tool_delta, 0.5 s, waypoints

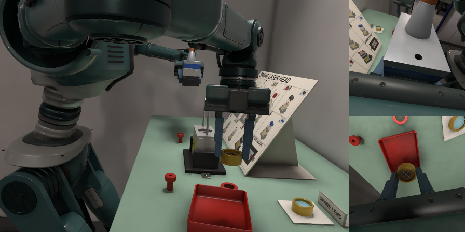R 116 167 454, -1 99 -14, 99 -1 -17, 39. L 59 76 913, 1 34 -94, -100 0 -1, 56. Base. Camera 304, 1 22 97, 100 -5 0

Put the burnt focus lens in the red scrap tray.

R508490555500500501489 L502500499500501500484 B500500500
